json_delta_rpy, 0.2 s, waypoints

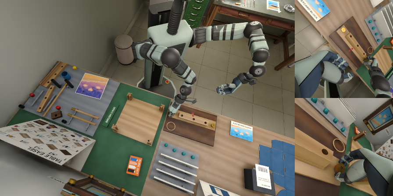R 465 -112 45, 0 0 -100, 54 -84 0, 23, tips 11 20 104, 20 56 105, 6 56 105, -8 34 50. L 474 141 244, -32 -91 -27, -39 -14 91, 20, tips 12 -23 105, 18 -55 105, 4 -55 105, -10 -56 102. Base. Camera 687 -414 962, -38 17 -91, 34 94 3

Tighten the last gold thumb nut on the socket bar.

{"right": {"position": {"x": 0.1, "y": -0.2, "z": -0.3}, "rotation": {"roll": -0.1, "pitch": -0.2, "yaw": 25.4}, "grip": 0.37, "thumb": {"thumb_x": 1.0, "thumb_y": -4.1, "thumb_z": 0.0}, "index": {"index_x": 0.0, "index_y": 5.1, "index_z": 0.0}, "middle": {"middle_x": 0.0, "middle_y": 5.5, "middle_z": 0.0}, "ring": {"ring_x": 0.0, "ring_y": 0.0, "ring_z": 1.1}}, "left": {"position": {"x": -0.1, "y": -0.2, "z": 0.1}, "thumb": {"thumb_x": -0.2, "thumb_y": -0.1, "thumb_z": 0.0}, "index": {"index_x": 0.0, "index_y": -0.2, "index_z": 0.0}, "middle": {"middle_x": 0.0, "middle_y": 0.6, "middle_z": 0.0}, "ring": {"ring_x": 0.0, "ring_y": 0.1, "ring_z": 0.0}}, "base": {"forward": -0.1, "left": -0.1, "turn_left": 0.0}}
